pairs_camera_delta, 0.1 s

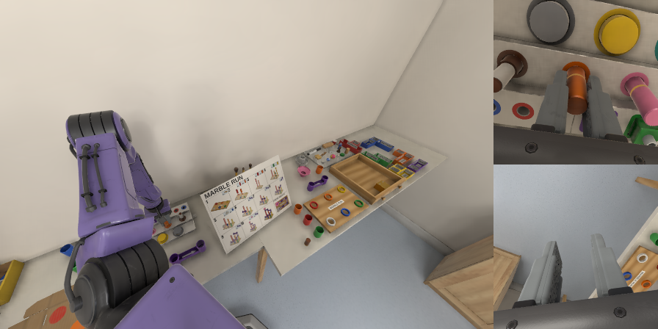R 488 235 243, -1 74 67, -91 -28 30, 33. L -382 267 774, 0 74 67, -88 32 -36, 20. Base. Head 35 42. Camera 774, 0 -75 -67

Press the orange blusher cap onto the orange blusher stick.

R: position x=-1 y=-2 z=+1 rotation rx=-0.1 ry=+0.1 rz=+0.1 | L: position x=+0 y=-4 z=-4 grip=-20 | base forward=+0 left=+0 turn_left=+0.0 | head pan=-0.1 tilt=+0.0
